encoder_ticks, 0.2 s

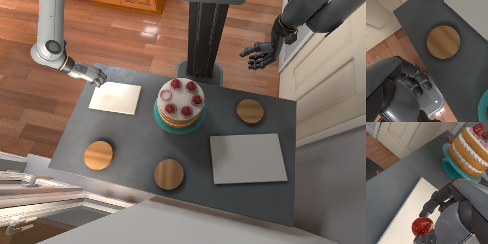R joints 31 93 -49 88 135 -72 -97, 444 -461 893, -1 0 -100, 4 100 0, 15, tips 16 23 124, 25 65 124, 6 44 68, -13 41 61. L joints 102 98 -100 128 -67 70 -46, 396 146 1068, 1 -74 -67, 1 -67 74, 51, tips 17 -13 123, 27 -80 124, 6 -81 124, -16 -80 121. Torso joints 672. Base. Camera 841 -39 1614, -32 -4 -95, -11 99 0
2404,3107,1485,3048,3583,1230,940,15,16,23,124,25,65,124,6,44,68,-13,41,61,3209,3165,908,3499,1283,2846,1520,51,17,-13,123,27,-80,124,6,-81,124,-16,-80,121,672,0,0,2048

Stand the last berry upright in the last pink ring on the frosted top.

2437,3153,1486,3146,3599,1284,1049,0,17,30,122,25,60,123,6,44,66,-13,41,59,3210,3166,909,3499,1285,2848,1520,51,17,-13,123,27,-81,124,6,-81,124,-15,-80,121,671,0,0,2048
